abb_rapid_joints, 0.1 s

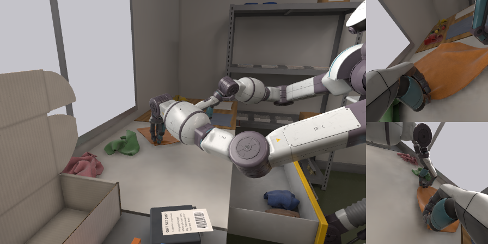R joints 75 57 -45 116 49 -65 32, 743 -247 870, 10 3 -99, 95 29 11, 0, tips 22 55 150, 30 67 153, 6 68 153. L joints 93 6 -49 60 56 -64 -16, 935 -122 820, 3 -4 -100, -61 79 -5, 0, tips 22 -52 150, 29 -71 152, 6 -71 152. Torso joints 374. Base. Camera 572 897 1273, 22 -93 -31, -97 -23 1
T_ROB_R: MoveAbsJ [75.2,57.4,-44.8,115.9,48.8,-65.2,31.9], vmax, fine, tool0;
T_ROB_R: g_MoveTo 0.0;
T_ROB_R: Set_thumb [21.7,54.7,150.2];
T_ROB_R: Set_index [29.7,66.5,153.2];
T_ROB_R: Set_middle [6.2,68.0,153.0];
T_ROB_L: MoveAbsJ [92.7,6.2,-49.1,59.6,56.2,-64.1,-16.0], vmax, fine, tool0;
T_ROB_L: g_MoveTo 0.0;
T_ROB_L: Set_thumb [22.3,-51.7,149.6];
T_ROB_L: Set_index [29.1,-71.4,152.3];
T_ROB_L: Set_middle [5.9,-71.1,151.5];
Set_torso [373.7];
Set_base [0.0,0.0,0.0];

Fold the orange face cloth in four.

T_ROB_R: MoveAbsJ [75.2,57.4,-44.8,115.8,48.8,-65.2,31.8], vmax, fine, tool0;
T_ROB_R: Set_thumb [24.6,71.8,142.7];
T_ROB_R: Set_index [29.1,54.0,147.6];
T_ROB_R: Set_middle [6.6,63.0,150.8];
T_ROB_L: MoveAbsJ [92.8,5.9,-49.1,58.9,56.2,-63.9,-16.3], vmax, fine, tool0;
T_ROB_L: Set_thumb [24.3,-66.2,143.6];
T_ROB_L: Set_index [29.1,-60.7,148.4];
T_ROB_L: Set_middle [5.9,-69.0,151.2];
